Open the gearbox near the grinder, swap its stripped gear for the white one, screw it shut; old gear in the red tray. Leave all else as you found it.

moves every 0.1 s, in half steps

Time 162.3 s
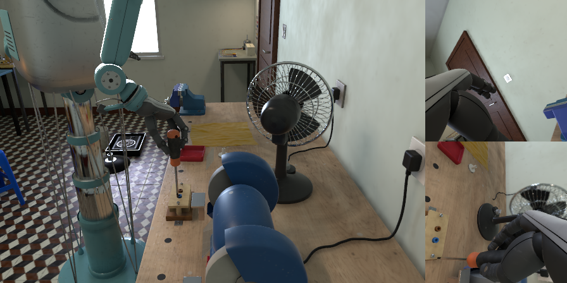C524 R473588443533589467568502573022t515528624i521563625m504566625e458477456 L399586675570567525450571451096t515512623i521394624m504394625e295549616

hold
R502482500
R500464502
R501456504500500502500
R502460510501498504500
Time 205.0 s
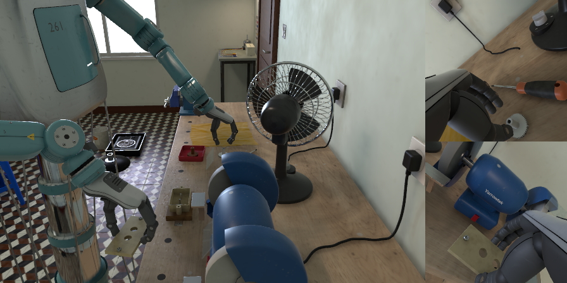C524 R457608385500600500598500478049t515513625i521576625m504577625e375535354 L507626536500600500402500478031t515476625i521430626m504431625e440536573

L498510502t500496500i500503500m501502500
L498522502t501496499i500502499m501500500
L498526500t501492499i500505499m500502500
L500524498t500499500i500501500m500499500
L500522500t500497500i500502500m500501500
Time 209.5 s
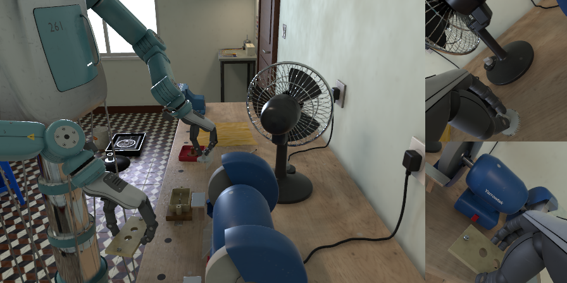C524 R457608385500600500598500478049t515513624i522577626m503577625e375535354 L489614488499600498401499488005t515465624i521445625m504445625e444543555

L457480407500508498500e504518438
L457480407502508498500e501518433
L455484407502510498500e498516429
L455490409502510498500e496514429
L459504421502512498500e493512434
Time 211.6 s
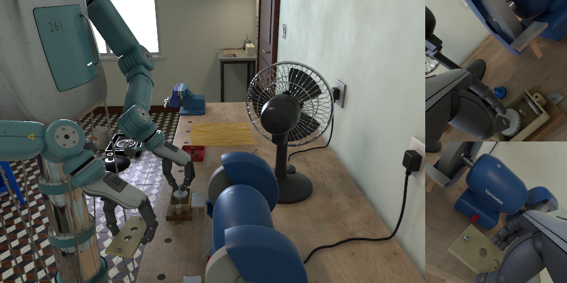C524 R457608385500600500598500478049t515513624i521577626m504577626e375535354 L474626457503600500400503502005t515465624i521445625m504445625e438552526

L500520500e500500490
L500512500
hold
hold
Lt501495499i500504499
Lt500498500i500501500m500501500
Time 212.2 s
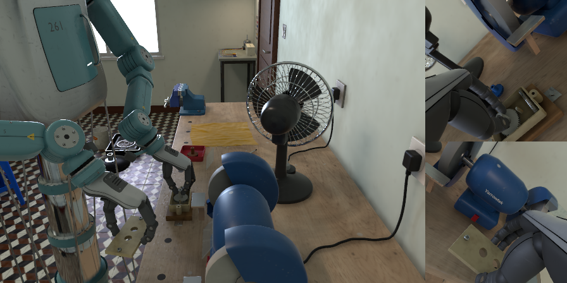C524 R457608385500600500598500478049t515513624i521577626m504577626e375535354 L474629457503600499400503502005t515465624i521445625m504445625e438552525

Lt500501500i500499500m500499500
Lt500501500i500499500m500498500
L500500500t500502500i500498500m500498500
L500496500t500503500i500498500m500497500
L500482500t500506500i500493500m500493500
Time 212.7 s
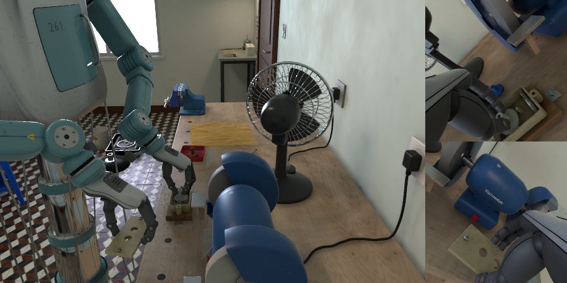C524 R457608385500600500598500478049t515513624i521577626m504577626e375535354 L474628457503600500400503502009t515467624i521442626m504443625e438552525

L502466500t500511500i500488500m500487500
L508450498503500504500t500508500m500489500
L518444498504502509500
L541456500502504512500
L563478499502504512500e538472496
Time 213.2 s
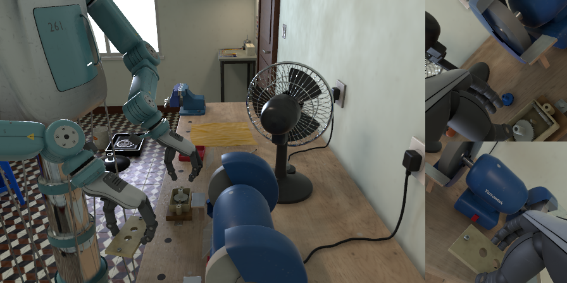C524 R457608385500600500598500478049t515513624i521577626m504577626e375535354 L478617457498600501400498504031t515476624i521431626m504430625e443549528

L576508501501504506500e531474483
L575530499498506500500
L560532496497506495500
L544524495496504491500
L522526496496504493500
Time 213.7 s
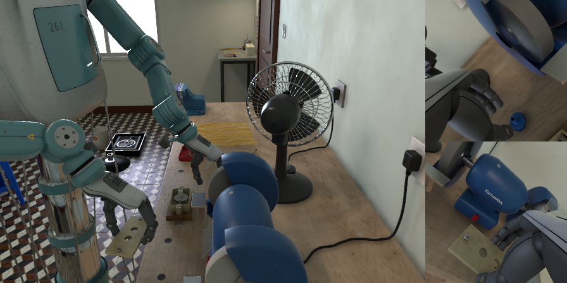C524 R457608385500600500598500478049t515513624i521577626m504577626e375535354 L495622456498600500400498508031t515477624i521430626m504430625e447545522

L506530501
L500522500500500498500
hold
hold
hold
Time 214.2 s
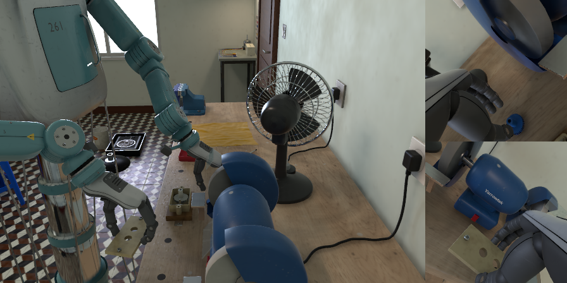C524 R457608385500600500598500478049t515513624i521577626m504577626e375535354 L496626456500600500400500509031t515477624i521430626m504430625e446546519

L498510500t500498500i500502500
L498520500t501494499i500505499m500501500
L498524500t500497500i500503500m500502500
L500524500t500498500m500501500
L500522500t500495499i500503499m500502499
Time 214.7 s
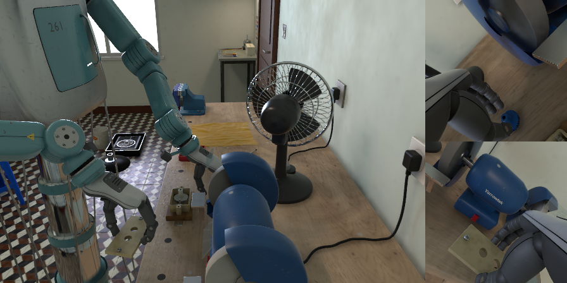C524 R457608385500600500598500478049t515513624i521577626m504577626e375535354 L496631456500600500400500509025t515473624i521434626m504432625e444546516

L500520500t500501500i500501500m501500500
L500512500t500497499i500503499m500501500
Lt500502501i500499501
Lt500499500i500501500m499500500
Lt500495499i500502499m500501499
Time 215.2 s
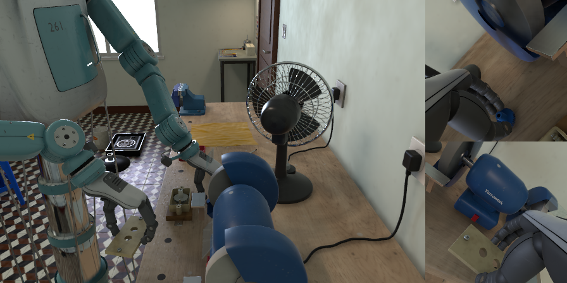C524 R457608385500600500598500478049t515513624i521577626m504577626e375535354 L496634456500600500400500509022t515471624i521436625m504432625e443547514

Lt500501500i500499500m500501500
hold
Lt500498501i500502501m500503501
Lt500497500i500504500m500504500
Lt500496500i500505500m500504500
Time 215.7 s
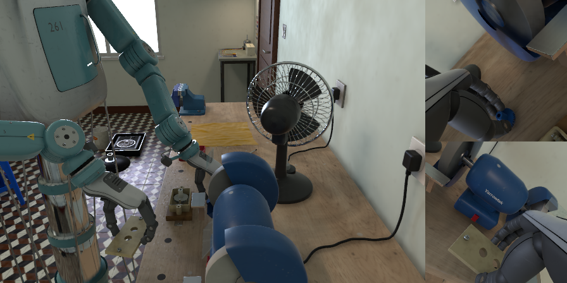C524 R457608385500600500598500478049t515513624i521577626m504577626e375535354 L496634456500600500400500509016t515469624i521438625m504436625e443547514

Lt500496500i500506500m500505500
Lm500504500
Lt500496500i500506500m500505500
Lt500496500i500506500m500505500
Lt500501500i500504500m500505500
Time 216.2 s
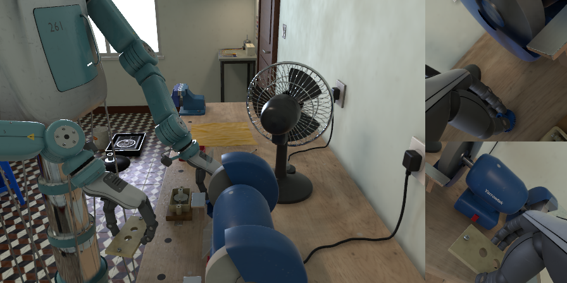C524 R457608385500600500598500478049t515513624i521577626m504577626e375535354 L496634456500600500400500509007t515465625i521444626m504443625e443547514

Lt500501500i500501499m500505500
Lt500497500i500504499m501500500
Lt500491498i500506498
Lt501487497i500508498m500500499
L500496500t501490497i499507498m500502499
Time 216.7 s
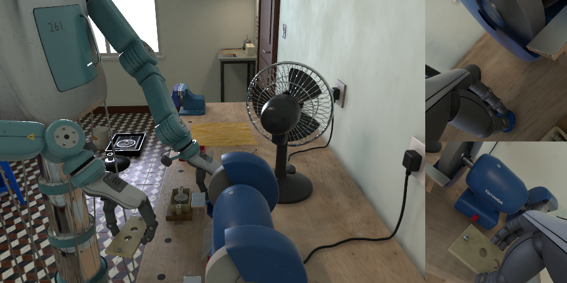C524 R457608385500600500598500478049t515513624i521577626m504577626e375535354 L496634456500600500400500509004t515464625i522447626m504443626e443547514

L500486500m500504498
L502478500i499506498m500505498
L502474500
L500472500
L500470498e516492519
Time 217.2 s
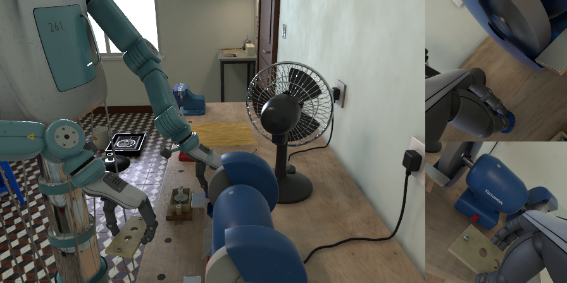C524 R457608385500600500598500478049t515513624i521577626m504577626e375535354 L496628456500600500400500509003t515464624i521447626m504443625e445546518

L500478500e513492514
L500490500
hold
hold
L498480500
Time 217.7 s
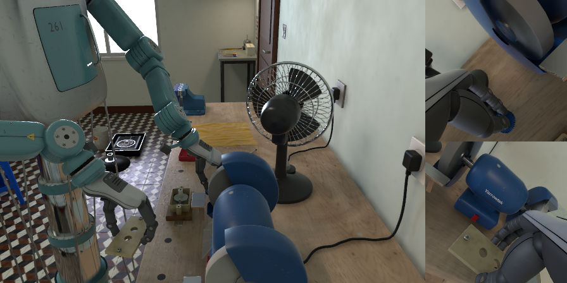C524 R457608385500600500598500478049t515513624i521577626m504577626e375535354 L496625456500600500400500509003t515464624i521447626m504444625e446545520

L494458499502498498500
L474446491500496492500
L450444484500494490500
L426452478498494492500t501490497e487512509
L418466476497494495500t502489497i499507498e482514500
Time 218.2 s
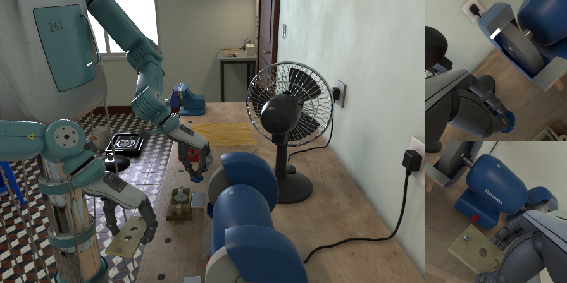C524 R457608385500600500598500478049t515513624i521577626m504577626e375535354 L486612453506600499400506505003t515464624i521447626m504444625e446546525

L427492480496496499500t502489496i499507497m500505498e476518495
L444516485495496505500t502488496i499508497e476518493
L468530492e482512491
L489534496m501505498
L500522500
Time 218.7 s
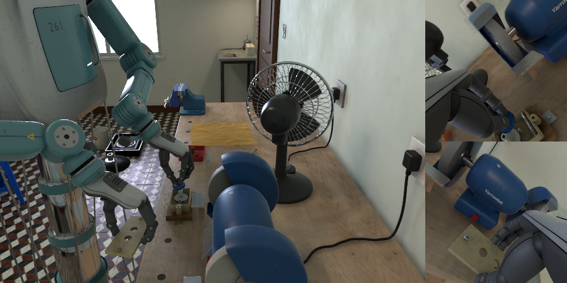C524 R457608385500600500598500478049t515513624i521577626m504577626e375535354 L474616450505600497400505502002t516463624i521448626m504444625e440550523

hold
Rt499518498m501493498 L500500500498500500500
L500500500
hold
Rt501519497
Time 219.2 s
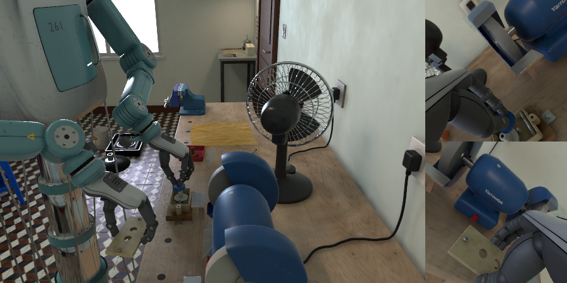C524 R457608385500600500598500478049t513513624i521576626m505577625e375535354 L474616450505600496400505502003t516463624i521448626m504444625e440550523

hold
L500502500
L500514500501500496500
Rt503519498 L498526498503500493500
L498530498
L500526500500500498500
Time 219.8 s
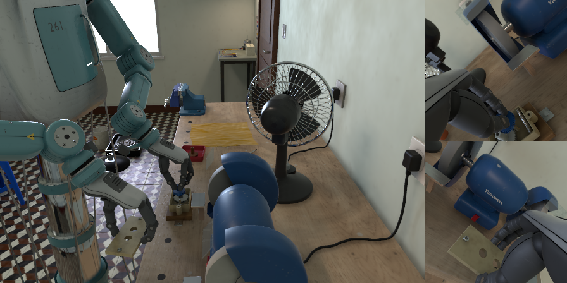C524 R457608385500600500598500478049t514513624i521576626m505577625e375535354 L474620450508600497400508502003t516463624i521448626m504444625e438551521

L500520502t501489496i500507497m500506497
L498516500
L500516498
L500516498
L500518500
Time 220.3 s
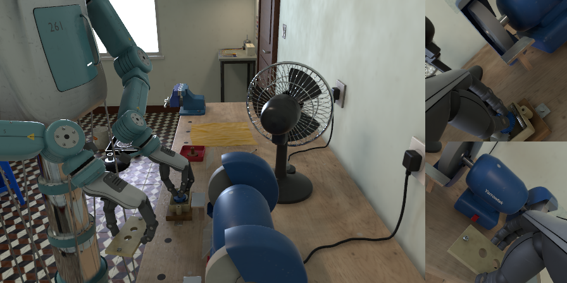C524 R457608385500600500598500478049t515513625i521576626m505577625e375535354 L474625449508600497400508502002t516463624i522449625m504444625e436552519

L500520502i499505499
L500514502
hold
Lt500489497i499507497
hold
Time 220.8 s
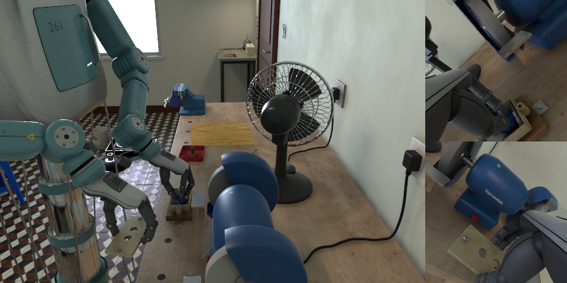C524 R457608385500600500598500478049t515513625i521576626m505577625e375535354 L474629450508600497400508502002t516463624i522448626m504444625e435552518

Lt500492498i499505498m501504498
L500500500t500497499i500501500m500501499
Lt501500500i500499501m500499500
Lt500501500i500499501m500499500
Lt500502500i500498500m500498500
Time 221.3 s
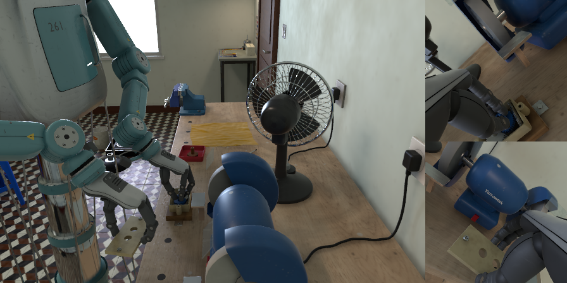C524 R457608385500600500598500478049t515513625i521576626m505577625e375535354 L474628450508600497400508502005t515465625i522447626m504442625e435553518

Lt500502499i500496500
L500496500t500506500i500490501m500494500
L500480500t500511500i499483499m500489500
R501500504t503519497m499493498 L502462502t500511500e518492517
R506502519503500505500 L506448511501502496500t500506500i500491499e524490530
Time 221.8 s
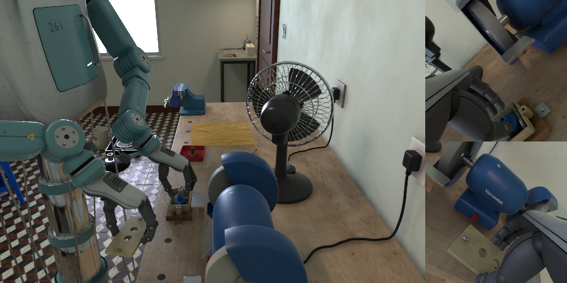C524 R457608385500600500598500478049t515513625i521576626m505577625e375535354 L474626450508600496400508502023t515472624i521435626m504435625e437552520

R512506540506500511500 L513438524500504492500i500497500e527490543
R515508562507500515500 L523434544502504489500
R512510581508500517500e544536538 L528436560502504487500i500501500
R507510593509498514500e541538543 L529442572501502485500
R497508596509498513500t500519498m501494499e532540547 L528448580501502484500
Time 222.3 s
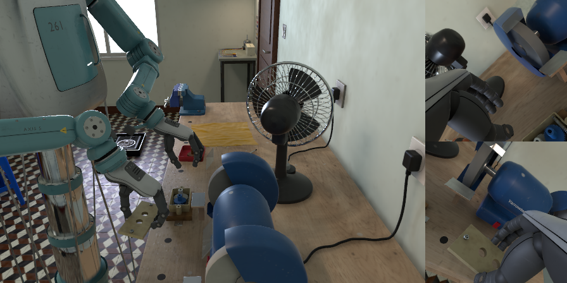C524 R460610403487599507597514479049t517513625i521576626m504577625e384543362 L480607462519598497402519505031t515476624i521430626m504430625e444548537

R491506598506496509500e524540550 L525458585502500481500
R489504598503494504500e521536553 L522464587502498481500
R492506600502494502500 L516470591504496479500
R498508598502494500500 L511474594503496477500
R508510598501492496500 L507476595503496475500e482476573
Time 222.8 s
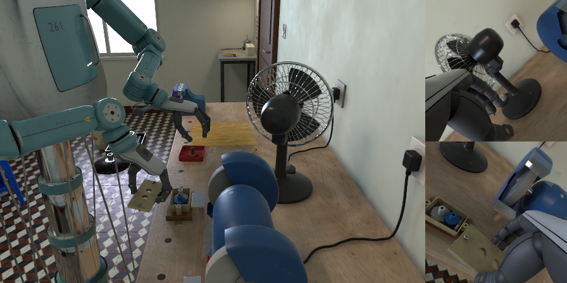C524 R458612430483598509597519484049t516513625i521576626m505577625e390553377 L486597486537593499407537504031t515476624i521430626m504430625e443542559

R520510596498490490500 L505474595505494473500e481474569
R534514589495488487500 L503472593505494473500e476476564
R547518578495488485500 L500470592505492473500e474476560
R549520559494488483500 L502466589504492471500e475472556
R546522538494488481500 L501464587506492470500e473472550
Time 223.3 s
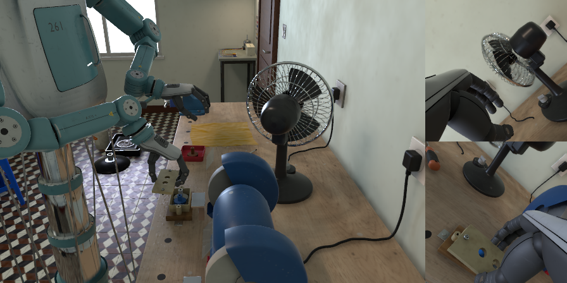C524 R468617452494600504600506494049t516513625i521576626m505577625e399558395 L488589512559580505420560501031t515476624i521430626m504430625e437535577

R540524518495490487500 L500462582507492472500e475472546
R532524506t500519497 L501462573505492474500e479474539
R516514499500500498500 L499470557504492479500e485480528
L500480539503494485500
R500500498 L500490520
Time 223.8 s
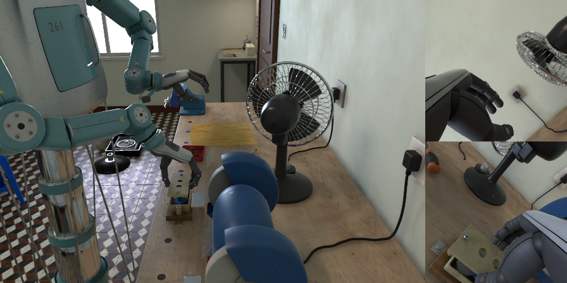C524 R475621454500600501600500498049t515513625i521576626m505577625e403558399 L488580529574567512433574499031t515476624i521430626m504430625e432529586

L501496506
hold
hold
R500510500
R498520498500498500500
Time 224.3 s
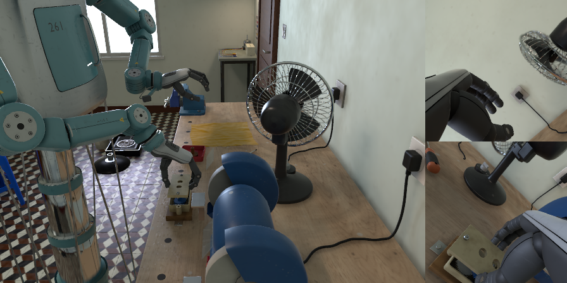C524 R475622454500600501600500498049t515513625i521576626m505577625e403558400 L489579530575565513434575498031t515476624i521430626m504430625e432528586

R498522498
R500518498
R500514500
R500512500
hold
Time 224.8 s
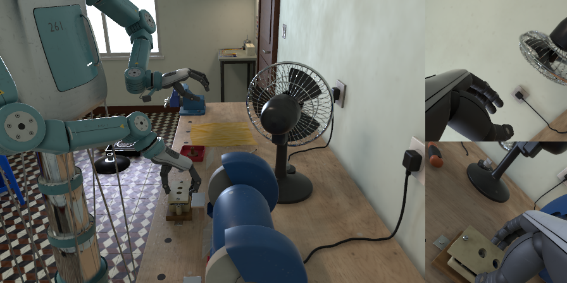C524 R475626454500600501600500499049t515513625i521576626m505577625e402558401 L489579530575565513434575498031t515476624i521430626m504430625e432528586

hold
hold
R500500500
hold
R500494502
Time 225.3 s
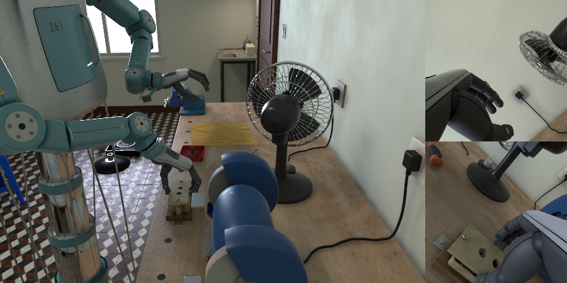C524 R475627454500600501600500499049t515513625i521576626m505577625e402558401 L489579530575565513434575499031t515476624i521430626m504430625e432529586

R500494502
hold
hold
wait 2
R502500498500500498500
R502502498
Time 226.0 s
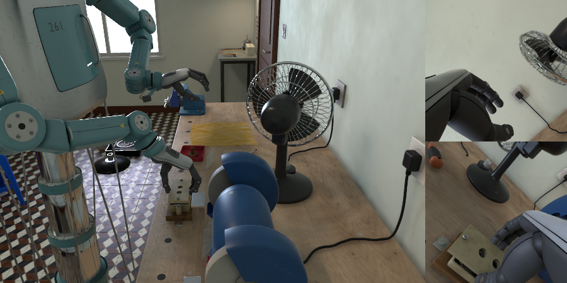C524 R475626454500600501600500499049t515513625i521576626m505577625e402558401 L489579530575565513434575498031t515476624i521430626m504430625e432528586

R500504500
R500504500
R500504500
hold
hold
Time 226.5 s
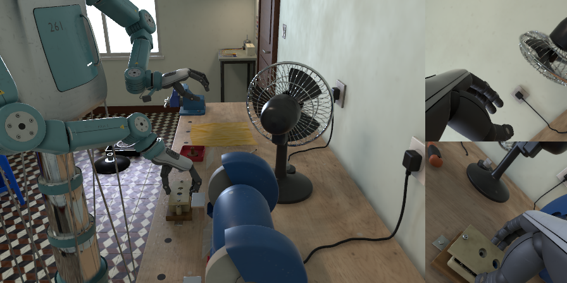C524 R475627454501600501600499499049t515513625i521576626m505577625e402558401 L489579530575565513434575499031t515476624i521430626m504430625e432528586

hold
R498500500
R498502500
hold
R500504500
R500506500
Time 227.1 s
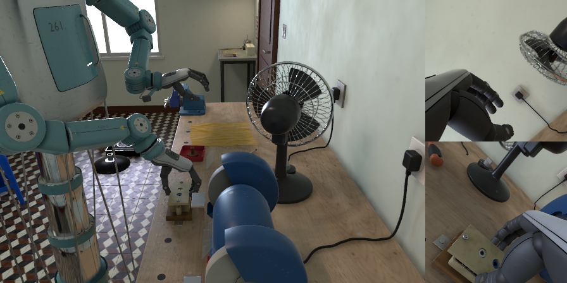C524 R475628454501600501600499499049t515513625i521576626m505577625e402559401 L489579530575565513434575499031t515476624i521430626m504430625e432528586

hold
R500502500
hold
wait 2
R500504500
R500506500
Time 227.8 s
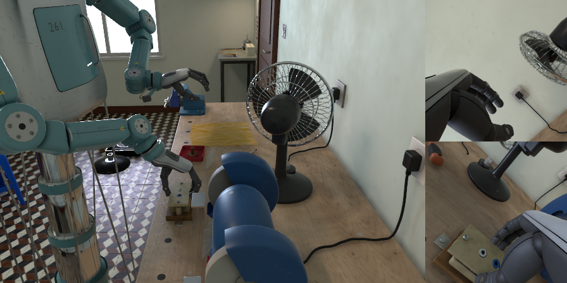C524 R475628454501600501600499499049t515513625i521576626m505577625e402559402 L489579530575565513434575498031t515476624i521430626m504430625e432528586

R500506500
R500506500
hold
R498502500
hold
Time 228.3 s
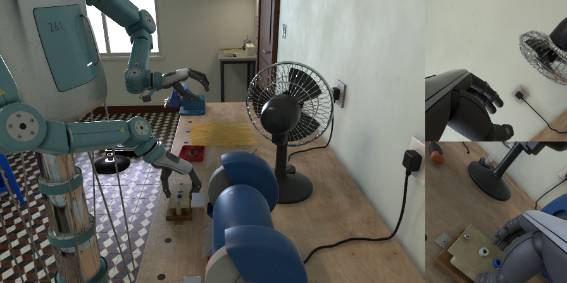C524 R475629454501600501600499499049t515513625i521576626m505577625e402559402 L489579530575565513434575499031t515476624i521430626m504430625e432528586

hold
Rt502514498i500491498m500495499
R500500500t501505500i500497500m500498500
Rt500499500i500501500m500501500
Rt500499500i500501500
Rt500498500i500502500m500502500
Rt500498500i500502500m500503500
Rt500495500i500507500m500506500
Rt500493500i500510500m500509500
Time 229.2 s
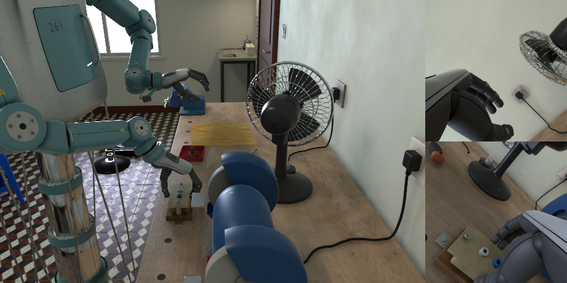C524 R475630454501600501600499499059t515508625i521582626m504582625e402559402 L489579530575565513434575498031t515476624i521430626m504430625e432528586

Rt500495500
Rt500498500
hold
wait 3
R500496500
R500484500
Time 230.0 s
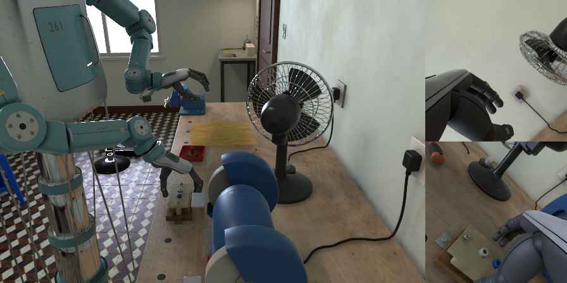C524 R475629454501600501600499499069t515504625i521589626m504588625e402559402 L489579530575565513434575498031t515476624i521430626m504430625e432528586

R500470498
R500460500e506494480
R497454496500500502500
R487456486497502505500
R475460479495504505500
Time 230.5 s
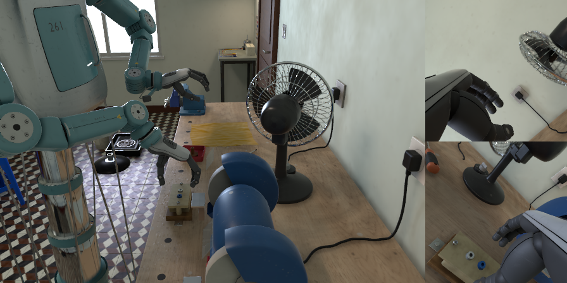C524 R472618452499600500600501498069t515504625i521589626m504588625e402558397 L489579530575565513434575499031t515476624i521430626m504430625e432528586

R473470479495506503500
R479478486496506501500
R488488492498504500500
hold
hold
hold
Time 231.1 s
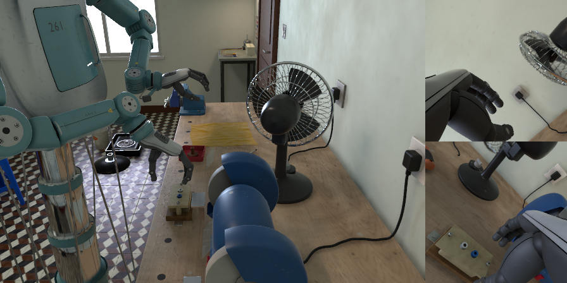C524 R469614449498600498600502494069t515504625i521589626m504588625e399558394 L489579530575565513434575498031t515476624i521430626m504430625e432528586

B500502503
B501508510
B501516521
L501502506 B502524532
B502532542
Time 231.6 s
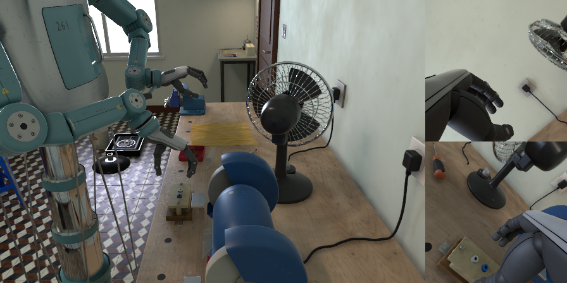C524 R472614460498600498600502500069t515504625i521589626m504588625e406558401 L486579543574565517435575495031t515476624i521430626m504430625e426529595

B502538551
B502544559
B502549565
R498500502 B501552570
B501555574
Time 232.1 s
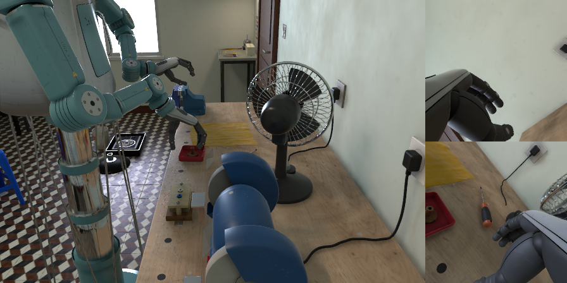C524 R476614501499600497598502521069t515504625i521589626m504588625e426558434 L474579585569565532437575481031t515476624i521430626m504430625e400528627

B501556576
B501556576
B502555574
B502553571
B501549566
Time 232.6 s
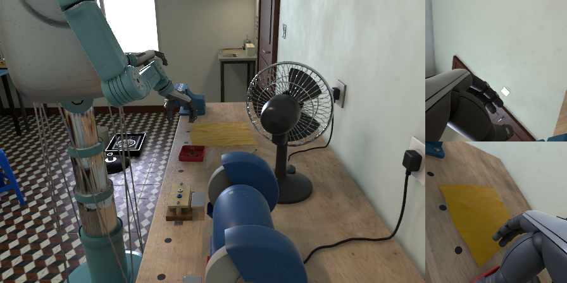C524 R466614564500600497586502551069t515504625i521589626m504588625e439558479 L437579643555565552446575462031t515476624i521430626m504430625e359528657

B501544560
B502539552
B502532544
B502525534
B501518524
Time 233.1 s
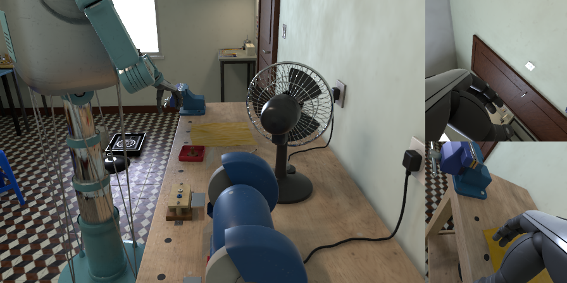C524 R451614598500600497575502566069t515504625i521589626m504588625e441558510 L407579670544565561455575453031t515476624i521430626m504430625e328528669

B501510513
hold
hold
hold
hold
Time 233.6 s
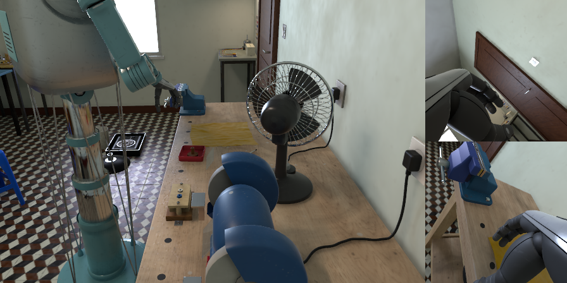C524 R449614602500600497573502568069t515504625i521589626m504588625e440558514 L404579672543565563455575452031t515476624i521430626m504430625e324528670

hold
hold
hold
hold
R522498498505506503500t500505500i500496500m500495500
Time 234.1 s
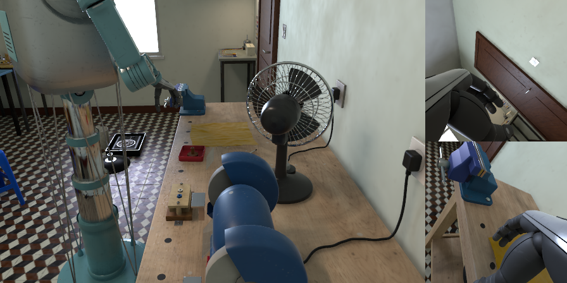C524 R449614602500600497573502568069t515504625i521589626m504588625e440558514 L404579673543565563456575452031t515476624i521430626m504430625e324528670

R545498493508512509500t500510500i500490500
R570500484513516514500t500510500m500495500
R585500475517520515500t500504500i500496500m500495500
R590504463522524516500t500503500i500497500m500495500
R588510453523524514500t500502500i500497500m500498500
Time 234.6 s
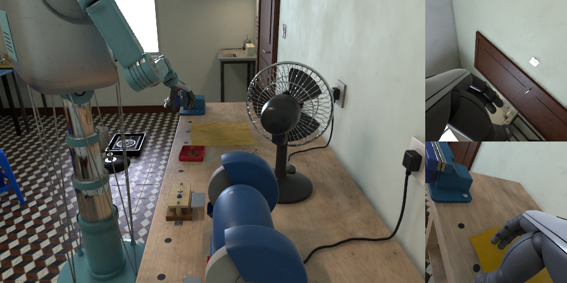C524 R467614597489599511583503556052t515513625i521580626m505581625e446555505 L404579673543565563456575452031t515476624i521430626m504430625e324528670

R583514444525526511500t500501500i500498500m500498500e514482438
R577516435524526509500t500503500i500497500m500498500
R573518426526526507500t500501500i500501500
R568518421526528505500m500499500
R561518416523528503500
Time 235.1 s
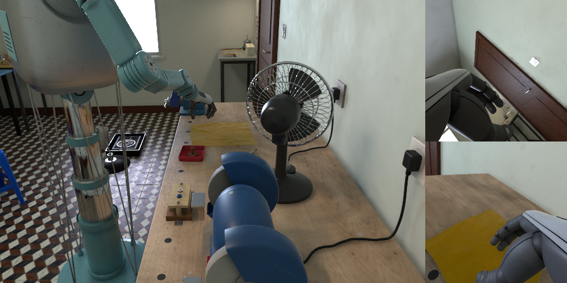C524 R485617582486593535593500537047t515516625i521577626m505578626e446551488 L404579673543565563456575452031t515476624i521430626m504430625e324528670

R554516415522528500500
R548514413522530498500
R543512412522532498500
R540508414522530496500
R536506415520530496500
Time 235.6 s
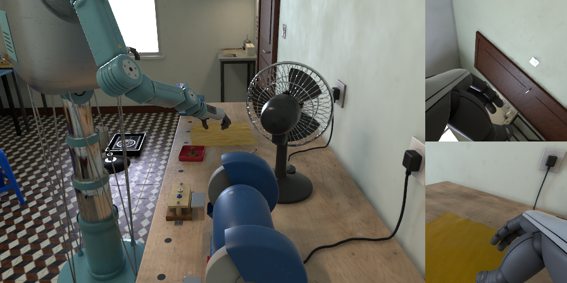C524 R501620557501582557600494507047t515516625i521579626m505578625e434552478 L404579673543565563456575452031t515476624i521430626m504430625e324528670

R532504416520532496500
R528502419520532496500
R522500420517532494500
R519498425517534494500
R516498427518534496500
